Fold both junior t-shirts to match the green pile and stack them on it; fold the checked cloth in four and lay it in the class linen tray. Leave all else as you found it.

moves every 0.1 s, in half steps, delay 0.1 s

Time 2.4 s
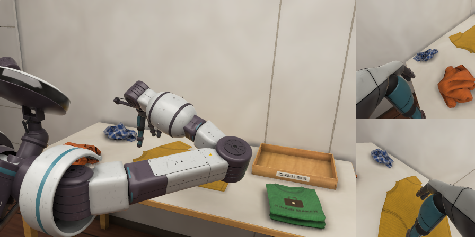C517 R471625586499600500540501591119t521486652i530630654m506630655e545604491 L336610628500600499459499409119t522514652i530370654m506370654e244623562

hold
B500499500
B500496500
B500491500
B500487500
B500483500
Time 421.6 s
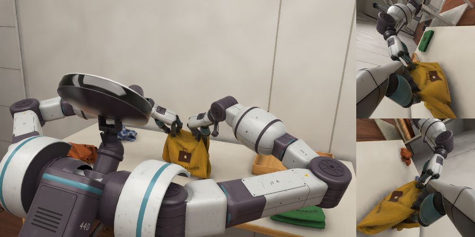C517 R529625590518581556412488546000t520545654i531563655m505564654e609608463 L497625604529581551407511535000t521457655i529437655m505437655e348597575

R481534458507500495500 L481532458507500497500
R482534460507500495500 L481534458508500499500
R482534460505500496500 L482534460506500500500
R482534460505500496500 L482534462506500498500e471512486
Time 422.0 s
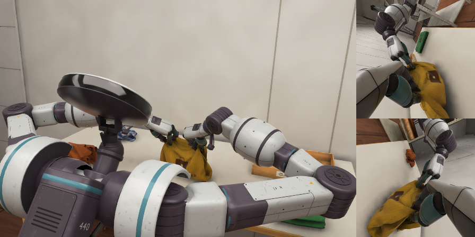C517 R525632581521578560411489545000t520545654i531563655m505564654e611612456 L493632595530577556407511536000t521457655i529437655m505437655e342601572

R482536462505500496500 L482534462506502498500
R482536462506500498500 L482536460506502500500
R482536462506500498500 L482538462506500500500
R482536462505500496500e507512474 L482536462506500498500
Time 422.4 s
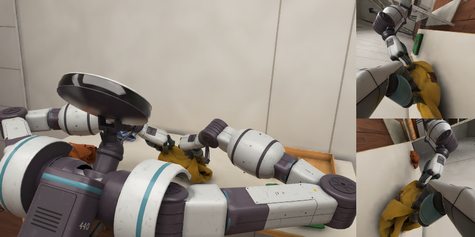C517 R521639572522574563411489545000t520545654i531563655m505564654e613616451 L489640586532574559408510537000t521457655i529437655m505437655e337604569

R482536462503500497500 L482536462504500499500
R483534464504500499500 L483536464504500499500
R483536464504500499500 L483536464
R484536465 L484536465502500499500e485516489
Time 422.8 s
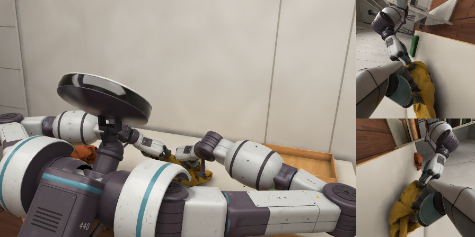C517 R517647564524572565411489544000t520545654i531563655m505564654e614619445 L486647578533572562408510537000t521457655i529437655m505437655e332610566

R485534467501500497500 L485532469504500499500e487514490
R487530473 L487528473
R491524478502500499500 L489524478
R494516485 L493518483
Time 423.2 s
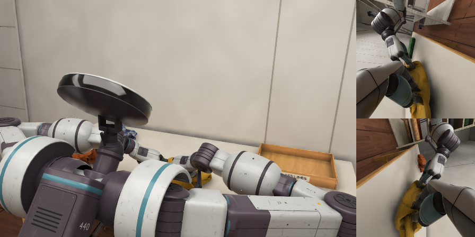C517 R514654558525571566411490544000t520545654i531563655m505564654e614624442 L483654572533570563408510537000t521457655i529437655m505437655e329613564

R496514489 L496512489
L498508494501500502500
hold
hold
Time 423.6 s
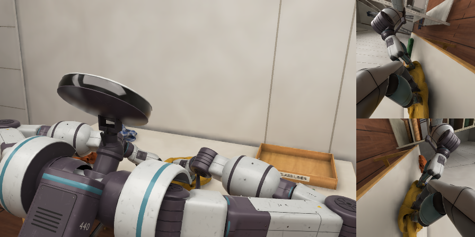C517 R513656556525570567411490544000t520545654i531563655m505564654e614626440 L482656570533570563408509537000t521457655i529437655m505437655e329615564

hold
hold
R501500497498500501500t503519493i498488495m501497498
R503500497496500501500t502506497i498505501m501507500
R507500495494500502500t501491499i499517500m501514499
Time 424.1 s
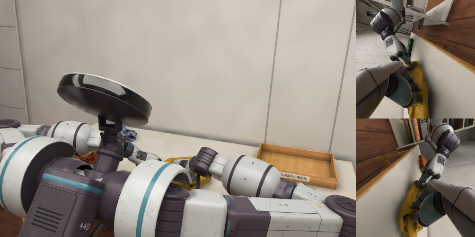C517 R514656555525571566411490544000t520545654i531563655m505564654e614625440 L482656570533570563408509537000t521457655i529437655m505437655e329615564

R508500493493500503500t501485500i499516499m500519500
R505500491491500506500t501482500i499520498m500517500
R503498492491500506500t500490500i500512499m500510501
R504498494491500504500t500497500i500506500m500503501
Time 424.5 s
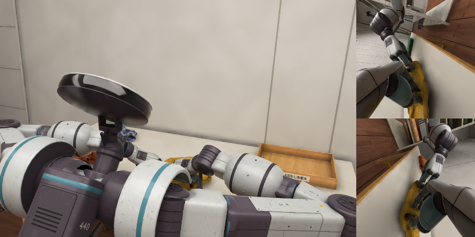C517 R515656554522575562411489545033t521531653i530583654m506585654e614624438 L482656570533570563408509537000t521457655i529437655m505437655e329615564

R504498494491500504500
R501496493491502504500t500501500
R501494491491502504500t500501500i500499500
R499494492491500504500
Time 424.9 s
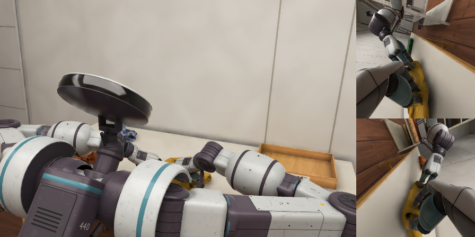C517 R515656552521580557412490546036t521530653i530586654m506586655e615622438 L482656570533570563408509537000t521457655i529437655m505437655e329615564

R499492492491500504500
R498490490491502504500
R498490490491502504500
R497494493493500503500e500486504
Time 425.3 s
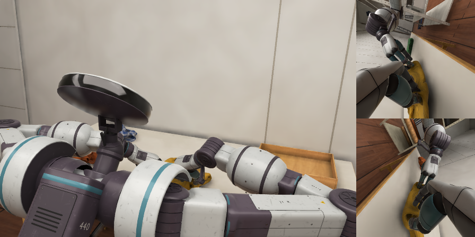C517 R515654549519584551412491547035t521530653i530586654m506586655e615620438 L482656570533570563408509537000t521457655i529437655m505437655e329615564

R498496494494500502500
hold
R500498500
hold
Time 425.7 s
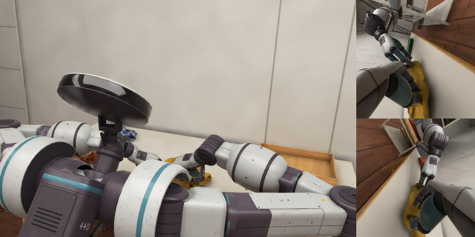C517 R515653548518586548413491548035t521530653i530586654m506586655e615618438 L482656570533570563408509537000t521457655i529437655m505437655e329615564

hold
R506486498494504502500
R512470497489506504500
R518458497484508509500
R522452496480510510500
